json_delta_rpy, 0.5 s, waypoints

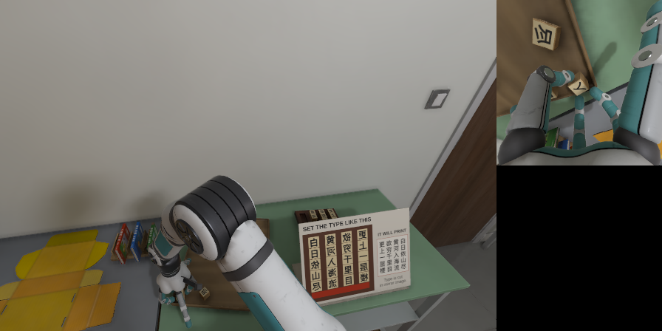R 472 327 37, 0 0 -100, 0 100 0, 38, tips 0 -27 147, 112 -37 129, 16 22 147, -16 22 147, -110 -36 131. Base. Camera 28 172 876, 80 -16 -58, -20 -98 0

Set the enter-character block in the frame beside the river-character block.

{"arm": {"position": {"x": 0.7, "y": -0.1, "z": -1.6}, "grip": 0.18, "thumb": {"thumb_x": 0.0, "thumb_y": 5.9, "thumb_z": -0.5}, "index": {"index_x": -2.0, "index_y": 1.0, "index_z": 1.5}, "middle": {"middle_x": -3.0, "middle_y": -4.6, "middle_z": 0.0}, "ring": {"ring_x": 2.6, "ring_y": -3.3, "ring_z": 0.0}, "little": {"little_x": -1.1, "little_y": -0.3, "little_z": -1.3}}, "base": {"forward": 0.1, "left": 0.0, "turn_left": 0.0}}
